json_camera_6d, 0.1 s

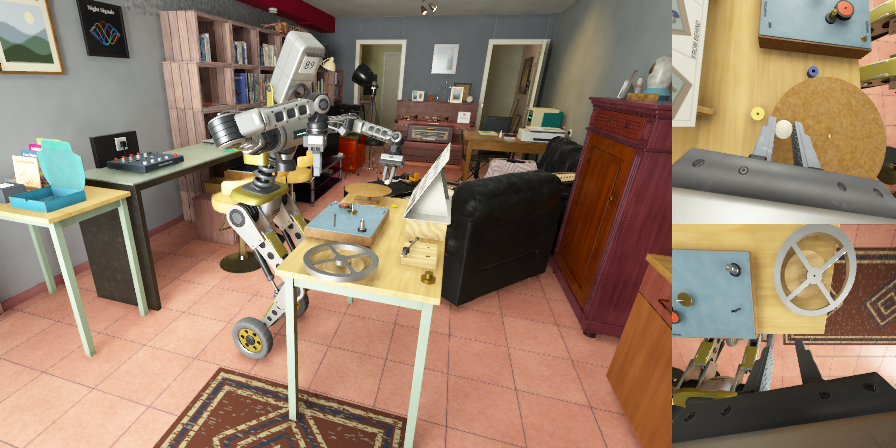R -59 -173 1190, -2 93 38, -7 37 -92, 31. L 250 -216 1776, -25 96 -8, -88 -19 42, 23. Base. Camera 581, 2 -93 -37
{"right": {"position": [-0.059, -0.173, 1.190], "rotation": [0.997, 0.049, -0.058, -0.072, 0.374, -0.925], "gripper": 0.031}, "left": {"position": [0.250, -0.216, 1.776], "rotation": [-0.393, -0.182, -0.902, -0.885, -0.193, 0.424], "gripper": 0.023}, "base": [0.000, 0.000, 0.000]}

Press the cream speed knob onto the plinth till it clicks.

{"right": {"position": [-0.059, -0.174, 1.190], "rotation": [0.997, 0.048, -0.058, -0.072, 0.374, -0.925], "gripper": 0.031}, "left": {"position": [0.211, -0.216, 1.753], "rotation": [-0.504, -0.217, -0.836, -0.801, -0.246, 0.546], "gripper": 0.011}, "base": [0.000, 0.000, 0.000]}
